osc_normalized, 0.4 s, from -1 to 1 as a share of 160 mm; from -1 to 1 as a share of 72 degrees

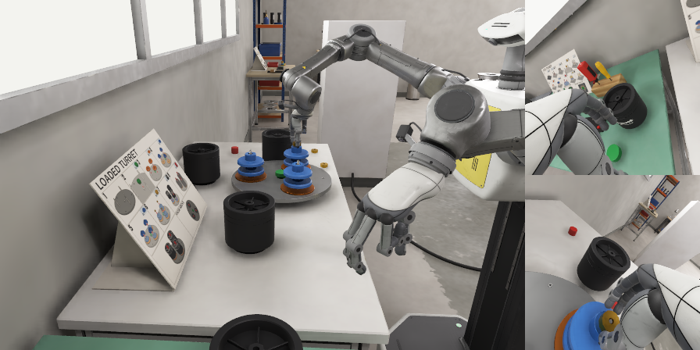R 607 -303 150, 0 0 -100, 11 -99 0, 33, tips 15 26 134, 26 76 136, 7 75 135, -11 43 71. L 502 550 235, 0 0 -100, -84 -54 0, 71, tips 12 -8 134, 26 -94 135, 7 -94 136, -11 -44 71. Base. Camera 651 1055 568, 6 -92 -38, -100 -6 0

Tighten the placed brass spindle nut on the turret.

[-0.003, 0.005, 0.000, -0.001, 0.000, 0.168, 0.36, 0.000, 0.000, 0.000, 0.000, 0.000, 0.000, 0.000, 0.000, 0.000, 0.000, 0.000, 0.000, -0.001, -0.003, 0.002, 0.000, 0.000, 0.000, -0.37, 0.000, 0.000, 0.000, 0.000, 0.000, 0.000, 0.000, 0.000, 0.000, 0.000, 0.000, 0.000, 0.000, 0.000, 0.000]
